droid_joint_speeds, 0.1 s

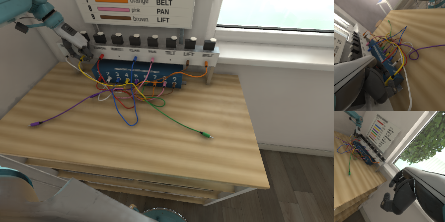R joints 82 96 -45 126 116 -55 -6, 433 -303 255, 16 23 -96, 76 59 27, 10, tips 17 29 106, 18 65 107, 6 44 74. L joints 115 62 -108 44 126 -86 -97, 537 548 110, 4 19 -98, -26 95 18, 1, tips 18 -35 106, 19 -56 108, 7 -45 63. Torso joints 202. Base. Camera 183 28 447, 56 23 -79, 38 -92 0

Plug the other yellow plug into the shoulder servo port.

[0.00, -0.01, 0.00, -0.01, 0.00, 0.00, 0.00, 0.89, 0.000, 0.000, 0.000, 0.000, 0.000, 0.000, 0.000, 0.000, 0.000, -0.09, -0.19, 0.03, -0.37, 0.06, -0.09, -0.15, 1.00, 0.000, 0.000, 0.000, 0.000, 0.000, 0.000, 0.000, 0.000, 0.000, 0.000, 0.000, 0.000, 0.00]
